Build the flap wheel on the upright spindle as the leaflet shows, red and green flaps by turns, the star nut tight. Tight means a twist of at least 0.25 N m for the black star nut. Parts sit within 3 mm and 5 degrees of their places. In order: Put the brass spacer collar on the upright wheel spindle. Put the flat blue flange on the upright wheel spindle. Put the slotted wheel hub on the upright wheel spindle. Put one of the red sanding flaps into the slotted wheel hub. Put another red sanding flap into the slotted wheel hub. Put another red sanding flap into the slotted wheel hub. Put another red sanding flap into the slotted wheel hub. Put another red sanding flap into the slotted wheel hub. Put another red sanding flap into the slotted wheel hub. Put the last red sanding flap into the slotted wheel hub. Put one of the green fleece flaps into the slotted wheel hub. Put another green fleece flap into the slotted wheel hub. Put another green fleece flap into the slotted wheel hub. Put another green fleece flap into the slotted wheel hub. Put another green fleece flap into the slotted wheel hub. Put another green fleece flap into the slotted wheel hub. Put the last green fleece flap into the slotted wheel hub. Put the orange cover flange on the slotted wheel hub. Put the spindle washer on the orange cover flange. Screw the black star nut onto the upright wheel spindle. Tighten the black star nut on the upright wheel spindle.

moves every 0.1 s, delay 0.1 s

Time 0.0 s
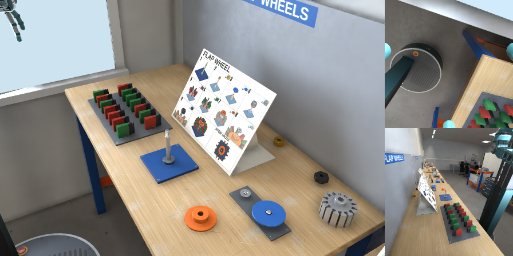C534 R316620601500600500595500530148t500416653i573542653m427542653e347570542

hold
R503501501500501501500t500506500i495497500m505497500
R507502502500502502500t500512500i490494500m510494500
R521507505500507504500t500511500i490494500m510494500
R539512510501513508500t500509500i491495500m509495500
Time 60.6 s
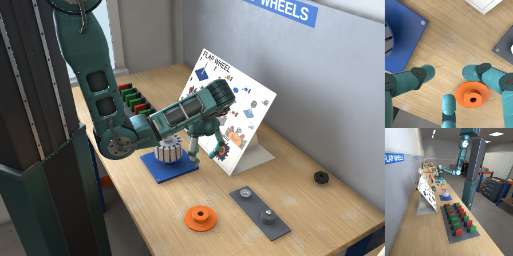C534 R510661456499600500553500415040t500472653i524514652m475514652e460615416

B481500477
B470501464
B459502452
R497499501500501499500 B450503442
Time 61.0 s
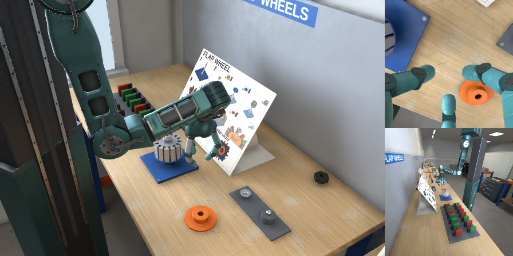C534 R506661454499600500548500413040t500472653i524514652m475514652e453615417

B443503434
B437504428
R500500500 B433505423
B430505420
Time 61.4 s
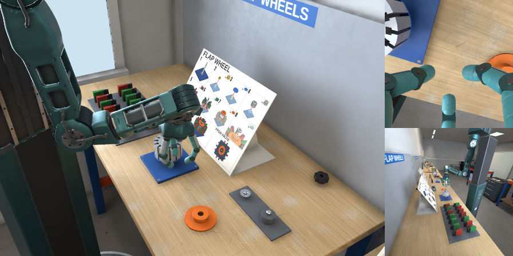C534 R491661451500600500531500405040t500472653i524514652m475514652e432615425

B430505421
B431505422
B435505424
B440504431
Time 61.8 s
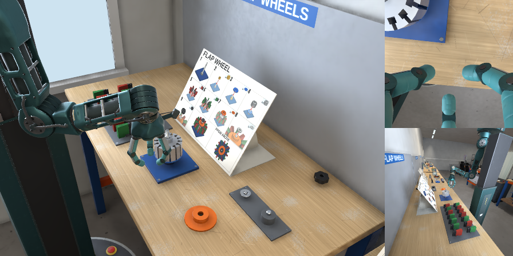C534 R471661451500600500508500400040t500472653i524514652m475514652e408615439

B446503440
B454503449
R502500500 B464502458
B475501472
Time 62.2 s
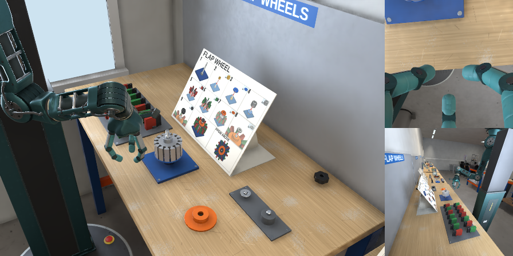C534 R456661455500600500489500401040t500472653i524514652m475514652e391615455

B486501486
R502501498 B495501497
B500501508
B501501521
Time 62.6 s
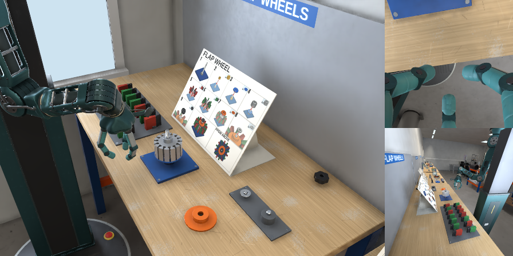C534 R451660458500600500484500401040t500472653i524514652m475514652e387615460

R500500500500499500500 B500501534
B500501546
B500501556
R500500502 B500501565
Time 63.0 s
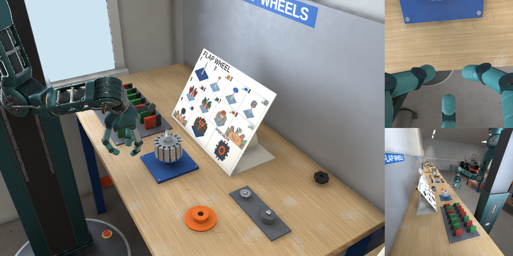C534 R453661464500600500494500400040t500472653i524514652m475514652e389615461

B500501572
B500501577
B500501580
B500501581
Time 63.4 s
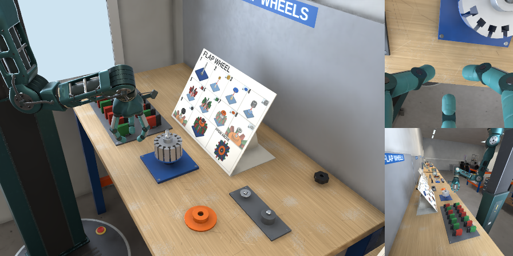C534 R455661482500600500514500401040t500472653i524514652m475514652e393615465

B499501581
B499501578
B499501573
B500501566
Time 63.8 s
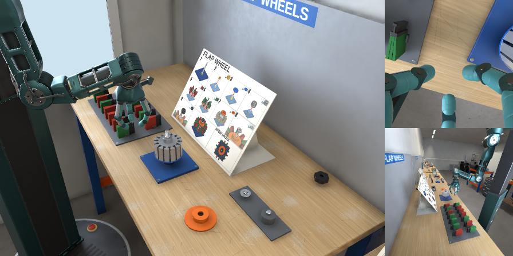C534 R452661501500600500536500407040t500472653i524514652m475514652e396615471

B500501558
B499501548
B499501537
R500500499 B499501525
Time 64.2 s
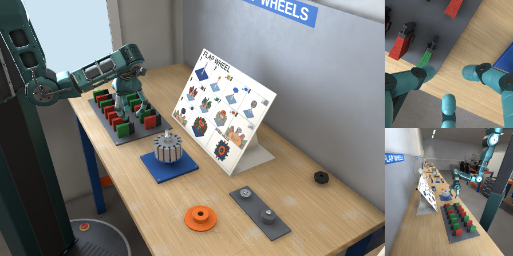C534 R448661515500600500552500415040t500472653i524514652m475514652e397615475

B500501513
hold
hold
R503500502 B500500500
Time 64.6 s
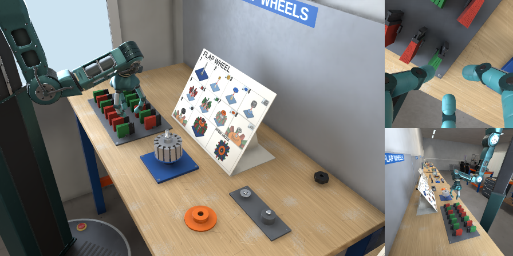C534 R446661519500600500556500417040t500472653i524514652m475514652e397615477

R507501506
R518504513
R528510520
R532520524
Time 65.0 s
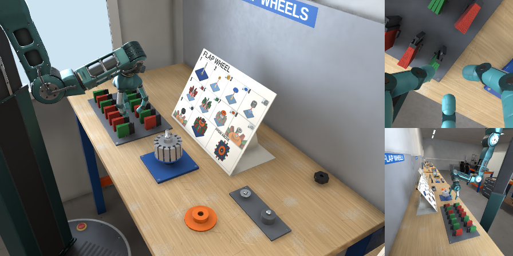C534 R449661521500600500556500417040t500472653i524514652m475514652e401615478

R531527523
R522525516
R512517508
R503509502
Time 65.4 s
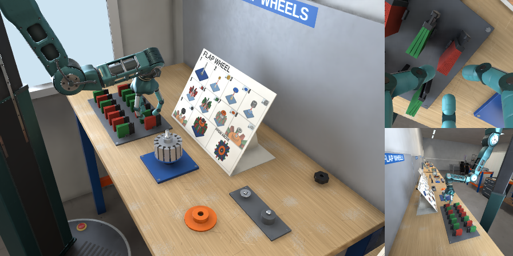C534 R461671530499600499556500417040t500472653i524514652m475514652e413612485

R500503500
hold
hold
R501504500t500505500i497498501m503498501
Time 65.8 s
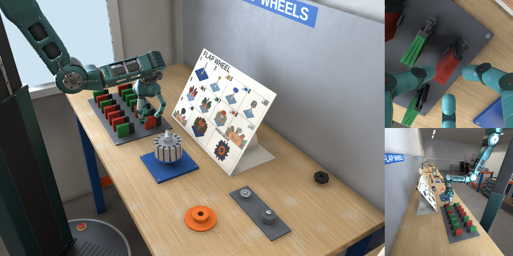C534 R462673531500600500556500417040t500472653i524514652m475514652e414611486

R501508501
R501509500t500505500i496498500m504498500
R500508500t500505500i495497500m505497500
R500506500t500505500i495497500m505497500
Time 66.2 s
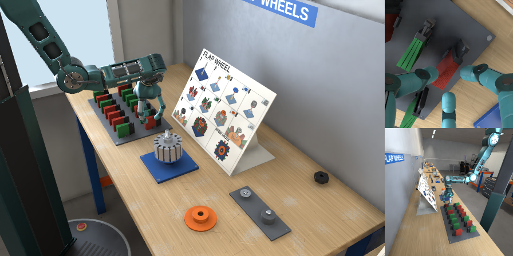C534 R462676531500600500556500417032t500477653i521512653m478513653e414611486

R500503500t500505500i495497500m505497500
Rt500505500i495497500m505497500
Rt500501499i499499499m502499499
R500501500t500505498i494497497m506496497
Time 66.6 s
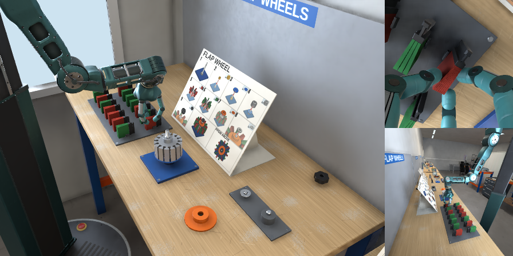C534 R462677531500600500556500417022t500481653i517510653m483510653e414611486

Rt500509495i489494494m511494494
Rt500512494i487492493m513492493
Rt500513494i490494494m511493494
R500498500t500512495i492495496m509494495
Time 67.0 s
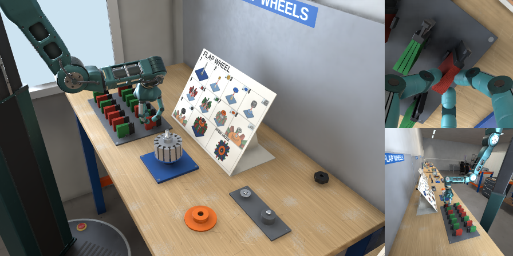C534 R462678531500600500556500417016t500481652i512507651m487508651e414611486

R500496500i493495496m508495495
R500493499i494495497m507494496
R500488498500502500500i494495496m507494495
R501476493501508500500i494494496m507494496
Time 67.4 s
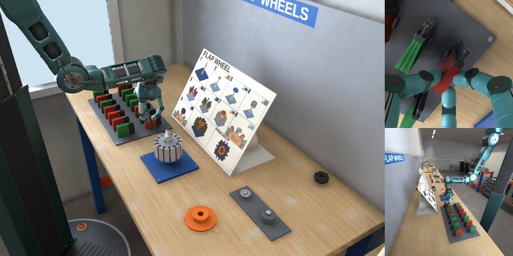C534 R462676531500600500556500417015t500481653i512507651m487507651e414611486

R503464488501514500500t500513494i494494496m506494496
R504458481501522500500i495494496m506493496
R504458476501529500500i495494497m505493497
R504467473501533500500i495493497m505493497
